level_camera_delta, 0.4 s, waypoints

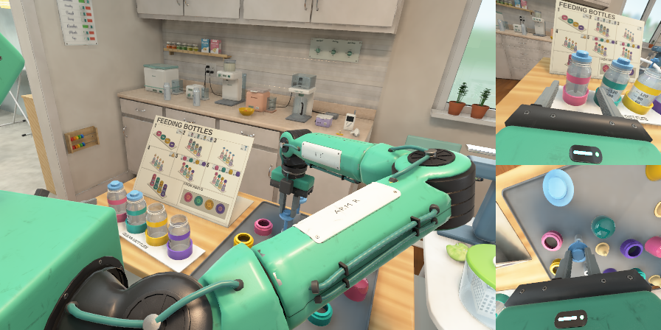R 145 469 714, 0 100 0, 83 0 -55, 26. L -411 512 745, 55 9 83, 83 1 -56, 76. Base. Camera 585, 3 42 91, 100 -6 0

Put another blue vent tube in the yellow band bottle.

R500489499501500500495 B500500500
